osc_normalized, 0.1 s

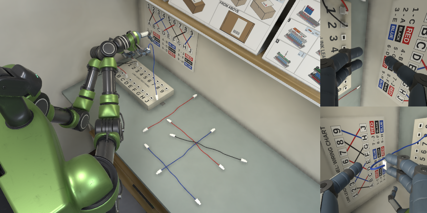R 697 302 366, 81 -2 -59, -59 1 -81, 38, tips 0 -28 145, 12 27 147, -12 27 147. L 735 487 213, 76 4 -65, 65 3 76, 37, tips 0 28 146, 12 -26 147, -12 -26 147. Base. Camera 4 -576 1218, 43 49 -76, 75 -66 0

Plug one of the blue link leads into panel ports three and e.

[0.000, 0.000, 0.000, 0.000, 0.000, 0.000, 0.39, 0.000, 0.000, 0.000, 0.000, -0.007, 0.000, 0.000, 0.000, 0.000, 0.001, 0.003, 0.002, 0.000, 0.000, 0.000, 0.42, 0.000, 0.000, 0.000, 0.000, 0.000, 0.000, 0.000, 0.000, 0.000, 0.000, 0.000, 0.000]
